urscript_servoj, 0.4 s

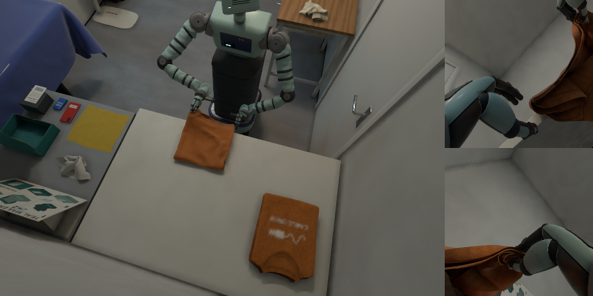R joints 63 45 -78 111 -24 -106 138, 586 -97 92, 97 1 -25, 25 0 97, 0, tips 13 30 105, 17 43 106, 2 42 105. L joints 46 39 -82 90 -49 -118 163, 530 142 -18, 100 0 0, 0 0 -100, 45, tips 13 -10 105, 17 -68 106, 4 -68 105. Torso joints 152. Base. Camera 1285 292 1315, -40 -13 -91, -32 95 1
servoj([1.1035, 0.7785, -1.3672, 1.9366, -0.4265, -1.8493, 2.4065]) # right
rq_move(254) # right
set_thumb([0.013, 0.030, 0.105]) # right
set_index([0.017, 0.043, 0.106]) # right
set_middle([0.002, 0.042, 0.105]) # right
servoj([0.8076, 0.6741, -1.4251, 1.5663, -0.8590, -2.0556, 2.8373]) # left
rq_move(113) # left
set_thumb([0.013, -0.010, 0.105]) # left
set_index([0.017, -0.068, 0.106]) # left
set_middle([0.004, -0.068, 0.105]) # left
set_torso([0.152])
set_base([0.000, 0.000, 0.0000])

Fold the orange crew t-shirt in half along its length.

servoj([1.1033, 0.7786, -1.3676, 1.9363, -0.4276, -1.8495, 2.4073]) # right
rq_move(255) # right
set_thumb([0.016, 0.058, 0.092]) # right
set_index([0.016, 0.025, 0.097]) # right
set_middle([0.004, 0.035, 0.101]) # right
servoj([0.8018, 0.6191, -1.4107, 1.4682, -0.8983, -2.0809, 2.8890]) # left
set_base([0.000, 0.000, -0.0001])
